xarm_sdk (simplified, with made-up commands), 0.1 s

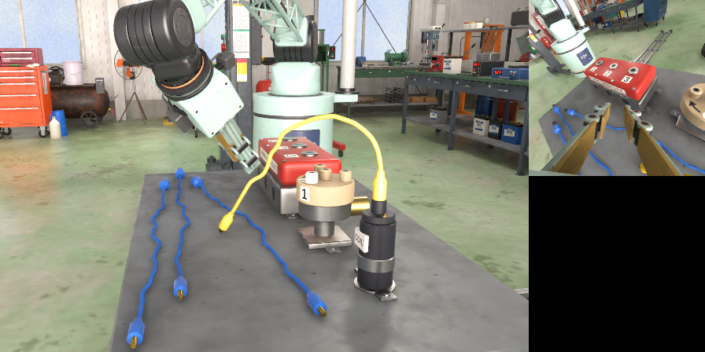R 804 -302 130, -61 44 -66, 78 50 -38, 34. Camera 1737 -433 331, -95 18 -25, 19 98 -1
arm.set_servo_cartesian([804.3, -302.4, 129.6, -150.2, -40.0, 102.6])
arm.set_gripper_position(163)

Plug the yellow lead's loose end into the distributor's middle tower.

arm.set_servo_cartesian([812.5, -318.2, 119.6, -151.2, -40.8, 93.3])
